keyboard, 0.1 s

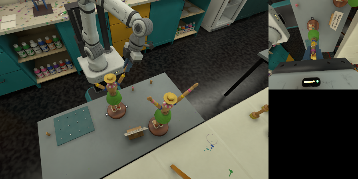R -36 525 506, -33 93 -16, 45 1 -90, 16. Base. Camera 1662, 1 82 57, 100 -1 0

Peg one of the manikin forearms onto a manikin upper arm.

> f3 x16
